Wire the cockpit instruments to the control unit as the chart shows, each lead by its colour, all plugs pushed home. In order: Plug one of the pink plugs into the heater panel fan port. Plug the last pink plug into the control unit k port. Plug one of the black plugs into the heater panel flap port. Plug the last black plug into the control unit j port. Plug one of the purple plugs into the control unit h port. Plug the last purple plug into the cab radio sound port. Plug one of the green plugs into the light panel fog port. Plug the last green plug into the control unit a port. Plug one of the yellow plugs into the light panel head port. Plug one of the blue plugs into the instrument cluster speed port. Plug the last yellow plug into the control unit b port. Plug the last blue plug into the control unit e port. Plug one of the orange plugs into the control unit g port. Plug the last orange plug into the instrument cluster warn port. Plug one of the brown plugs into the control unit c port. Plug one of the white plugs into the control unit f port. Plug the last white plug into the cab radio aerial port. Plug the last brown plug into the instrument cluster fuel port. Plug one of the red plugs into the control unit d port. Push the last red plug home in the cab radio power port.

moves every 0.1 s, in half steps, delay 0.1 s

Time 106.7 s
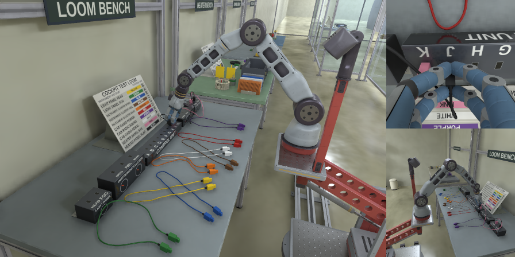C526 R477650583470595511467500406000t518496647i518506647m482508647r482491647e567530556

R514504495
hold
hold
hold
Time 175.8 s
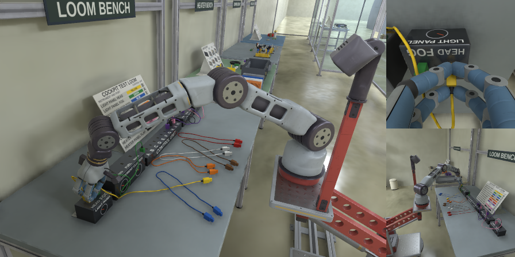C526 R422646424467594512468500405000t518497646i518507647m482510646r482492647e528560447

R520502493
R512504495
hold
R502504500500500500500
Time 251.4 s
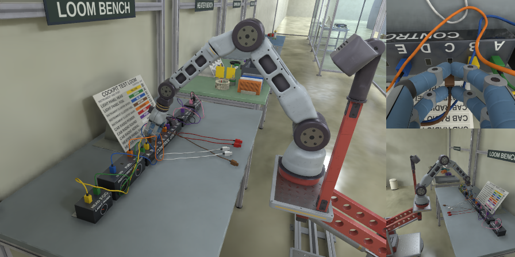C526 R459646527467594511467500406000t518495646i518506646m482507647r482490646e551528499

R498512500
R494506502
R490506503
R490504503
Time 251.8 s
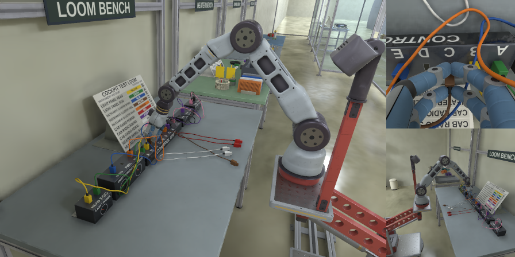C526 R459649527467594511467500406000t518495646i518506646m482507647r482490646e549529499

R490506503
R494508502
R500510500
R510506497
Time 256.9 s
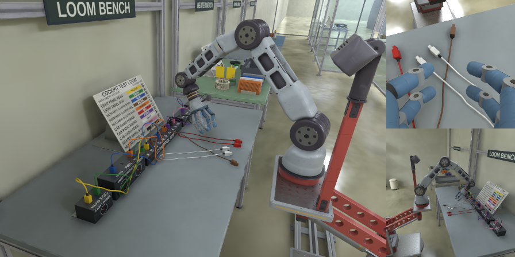C526 R526638537548578460440496420042t518471647i518529647m482529647r482471647e558529519

R580542535482508467500
R570544535486508473500
R556544530487506479500
R539534521493502487500
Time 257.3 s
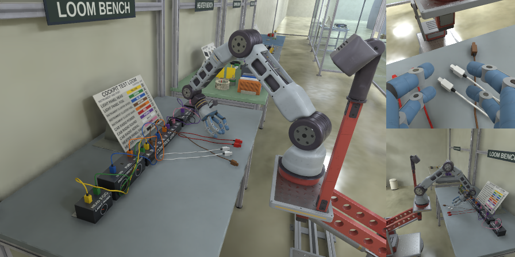C526 R542646544560561448435499424042t518471647i518529647m482529647r482471647e555539532

R521524511
R510510505
hold
hold
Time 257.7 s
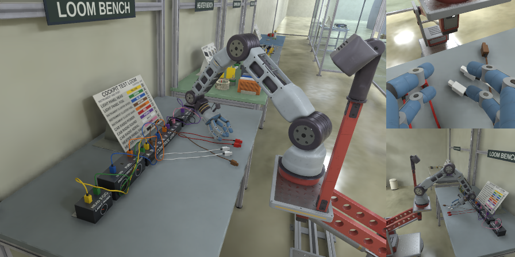C526 R546651546562557446434500425042t518471647i518529647m482529647r482471647e554544537

hold
R498500498500494500500
R496500496500486500500
R495500492500474500500
R493500487500466500500
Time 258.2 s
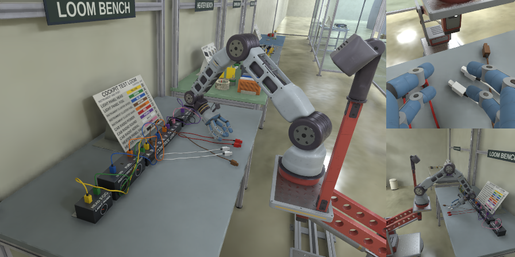C526 R546651546564557449438500422042t518471647i518529647m482529647r482471647e553544536

R491500485502460500500
R493500487502460500500
R495500488500458500500
R495500488500458500500
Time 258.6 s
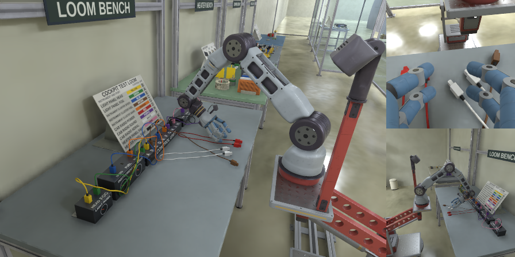C526 R545650544575558468460500408042t518471647i518529647m482529647r482471647e548543528

R495500486500458500500
R495500488500460500500
R495500488500460500500
R495498488500460500500
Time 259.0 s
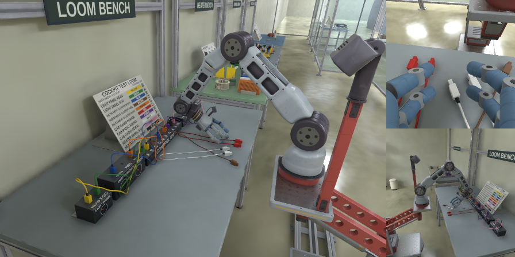C526 R544651542581557491489500401042t518471647i518529647m482529647r482471647e545540519

R495500488500466500500
R497500490500472500500
R497500492502480500500
R498500494502488500500
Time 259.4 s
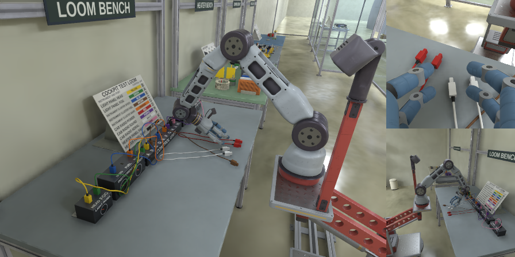C526 R543650540581557511514500401042t518471647i518529647m482529647r482471647e543538511

R498500498500494500500
hold
hold
hold
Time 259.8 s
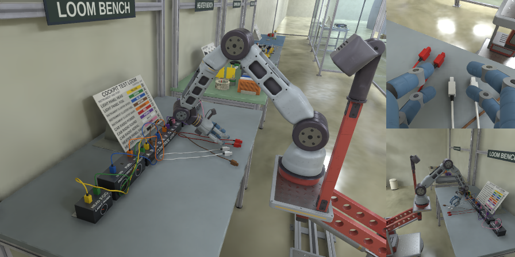C526 R543650540580557517520500402042t518471647i518529647m482529647r482471647e543537509

R500516498t500504500i500496500m500496500r500504500
R498534498t500507500i500492500m500492500r500508500
R498552498t500510500i500490500m500489500r500511500
R500556500500502500500t500506500i500494500m500494500r500506500
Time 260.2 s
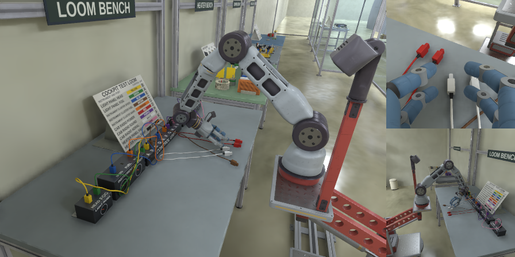C526 R543655539580557516520500402032t518476647i518524647m482524647r482476647e542539509

R502548500t500506500i500494500m500494500r500506500
R504532500t500503499i500496499m500496499r500504499
R506514500t500506498i500491497m500490497r500510497
R506506502t500503500i500497500m500497500r500503500
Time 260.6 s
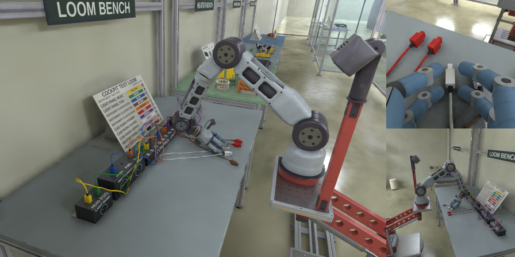C526 R543664539581557516519500402015t518484646i518516646m482516646r482485646e537546511

Rt500503501i500497501m500496501r500504501
R502500500t500503501i500498501m500498501r500502501
Rt500504500i500496500m500496500r500504500
Rt500505500i500495500m500495500r500505500
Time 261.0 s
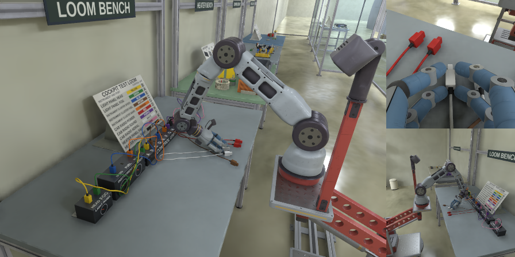C526 R544664539580557516519500402009t518488647i518513647m482512647r482488647e537546512

Rt500505500i500495500m500495500r500505500
Rt500505500i500495500m500501500r500501500
Rt500504500i500495500m500501500r500500499
Rt500503498i500495498m500492497r500508497
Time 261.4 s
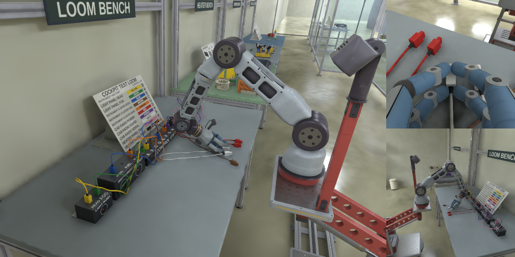C526 R544664539580557516519500402000t518494647i518508647m482510647r482490647e537545511

Rt500507496i500489494m500486494r500514494
R500498500t500511494i500484491m500481492r500519492
R498490500m500481492
R496480500r500518492
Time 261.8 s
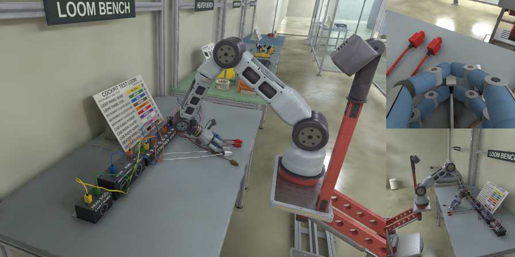C526 R544663539580557516519500402000t518495646i518506646m482509647r482492646e537545511

R494470500
R494466500
R494470498
R496480498
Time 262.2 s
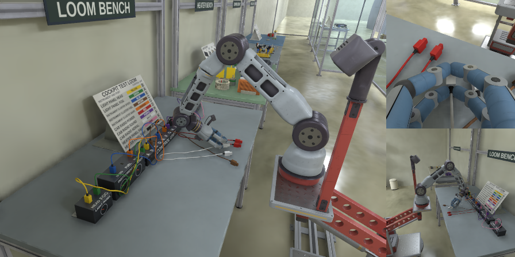C526 R543657539580557516519500402000t518495646i518506646m482509647r482492647e539542510

R498488500
hold
hold
hold
R494484502500502506500
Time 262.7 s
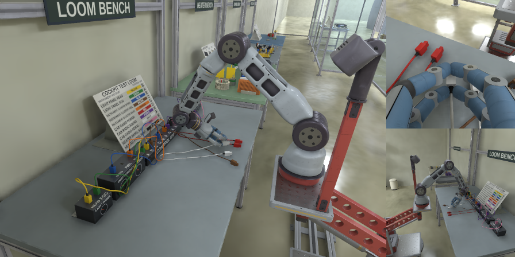C526 R542655539580557516519500402000t518495646i518506646m482509647r482492647e541540510

R486466503501504512500
R470444506503508522500
R453436509502510530500
R443436512502512536500
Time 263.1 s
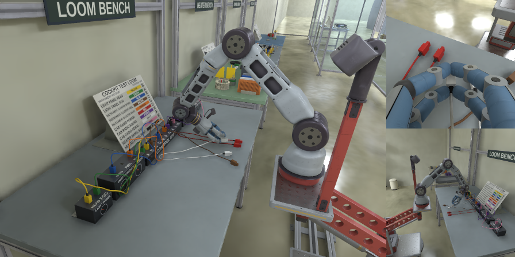C526 R539649540576564514516502401000t518495646i518506646m482509647r482492647e546535508

R437448514501514538500
R431460513503514538500
R431468513503512538500
R431474511501512538500
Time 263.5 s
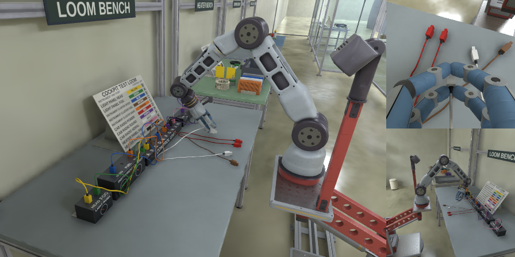C526 R526638542557581509505507400000t518495646i518506646m482509647r482492647e555526507

R433478514501514538500
R433484514501514538500
R433486514503512538500
R433486514503512538500
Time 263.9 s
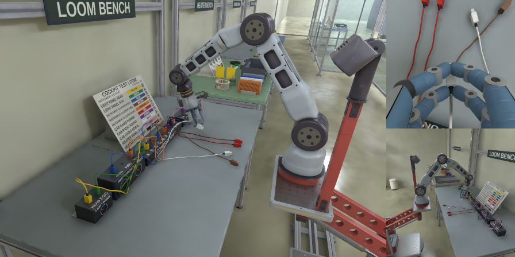C526 R511634545534594506494509401000t518495646i518506646m482509647r482492647e560523507

R431488513503514538500
R429492515501514538500
R429494515501512538500
R427500517503512538500
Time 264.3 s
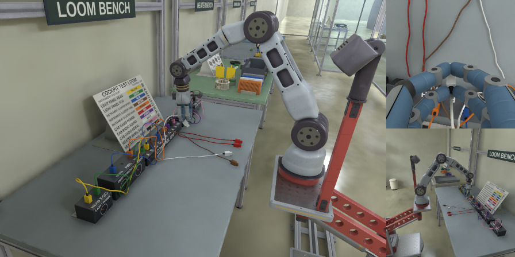C526 R496632548509599506482508402000t518495646i518506646m482509647r482492647e563521507

R425506519503512538500
R422516521501512538500
R424524521502512534500
R435532520502510526500
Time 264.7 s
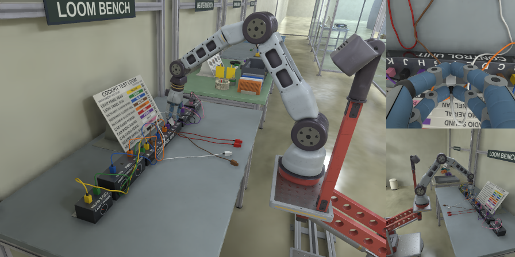C526 R479633552483598508472503404000t518495646i518506646m482509647r482492647e561522509

R449534515501506518500
R467528510501502510500
R480520507
hold
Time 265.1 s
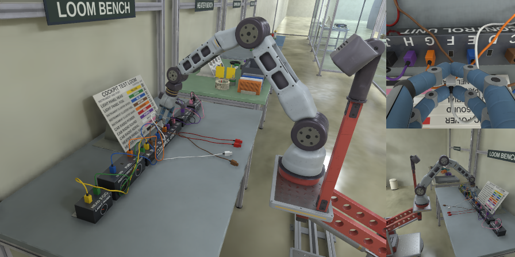C526 R468639555471595510467500406000t518495646i518506646m482509647r482492647e556527512

hold
hold
hold
hold
R506518496500500504500
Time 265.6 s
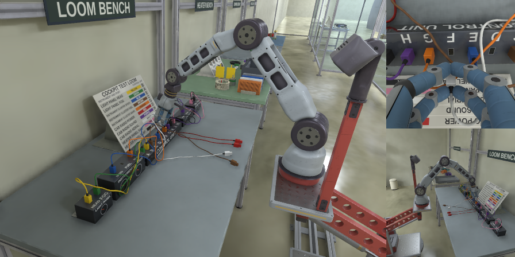C526 R467640556470595511467500405000t518495646i518506646m482509647r482492647e555528512

R512536495502500506500
R514540495
R510530497500500502500
R504518498
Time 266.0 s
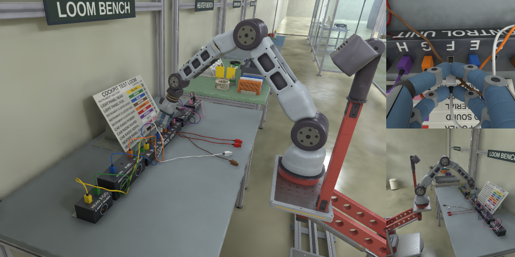C526 R468646555468594511467500405000t518495646i518506646m482509647r482492647e555529512

R498512500
R494506502
R490506503
R490504503
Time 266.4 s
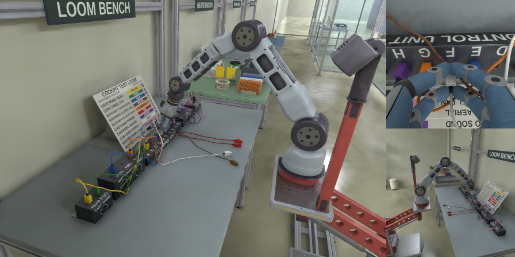C526 R468649555467594511467500406000t518495646i518506646m482509647r482492647e554530513

R490506503
R494508502
R500510500
R510506497
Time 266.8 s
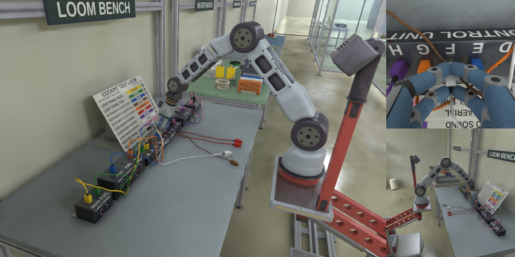C526 R467650556467594511467500405000t518495646i518506646m482509647r482492647e552531514

R518502493
R523500491
R520504493
R514504495
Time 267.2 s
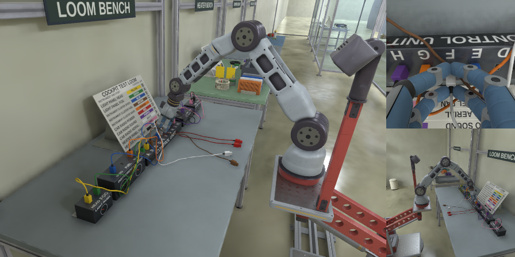C526 R469650555467594511467500406000t518495646i518506646m482509647r482492647e554530513

hold
hold
hold
R502510500
R502516500
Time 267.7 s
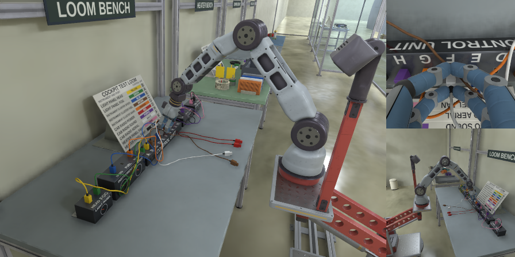C526 R471650554467594511467500405000t518495646i518506646m482509647r482492647e555529513

R502522498
R504526498
R502526498
R502524498
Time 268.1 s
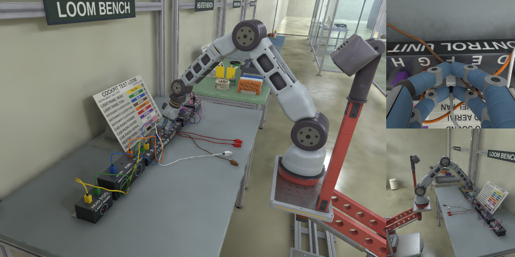C526 R471651554466593512467500405000t518495646i518506646m482509647r482492647e554529513

R502524498
hold
hold
R502510500
R500498500r500518492
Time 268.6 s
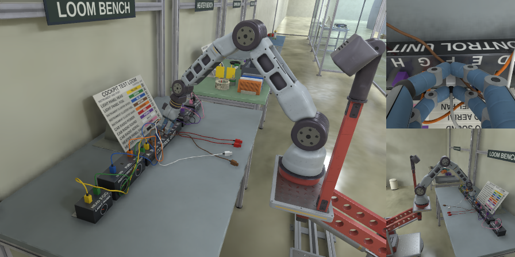C526 R471651554465593512467500406000t518495646i518506646m482509647r482492647e554529513

R500494500t500506497i500491495m500487494r500512494
R500494500t500498500i500501499m500497498r500502498
R500494500t500492501i500507501m500504500r500495500
Rt500492501i500508501m500505500r500494500
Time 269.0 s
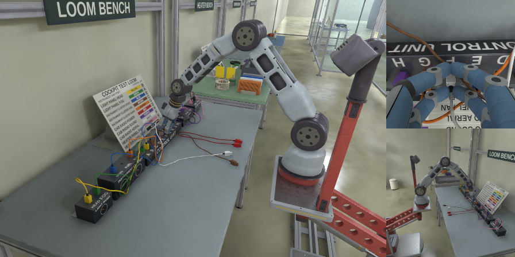C526 R471651554467594511467500405000t518494646i518506646m482509647r482491647e554529513

Ri500506501m500505499r500494500
Rm500503500r500497500
Rm500501500
Rr500500501
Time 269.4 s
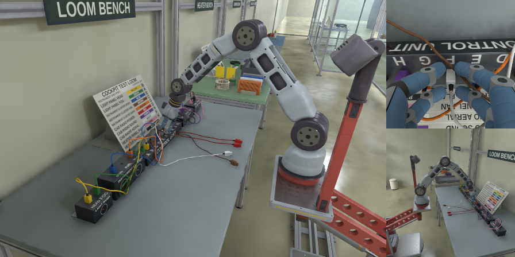C526 R471650554467594511467500405011t518486647i518514647m482514646r482486646e554529513

R502498500
R508484497
R518468493500500498500r500500499
R535446488499496486500
R549434483498492472500t500499500i500501500m500501500r500499500
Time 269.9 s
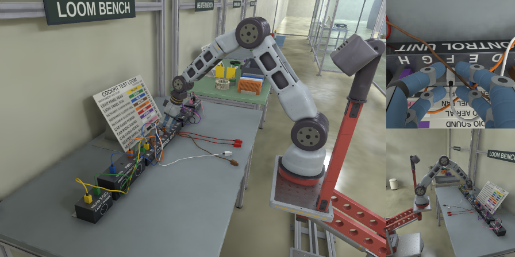C526 R474646553468594511468500405011t518486647i518514647m482514647r482486647e557527512

R561434480496490464500t500495500i500505500m500505500r500495500
R566446478497488460500t500492500i500508500m500508500r500492500
R566462478497488460500t500490500i500511500m500510500r500490500
R568474476495488460500t500489500i500511500m500511500r500489500
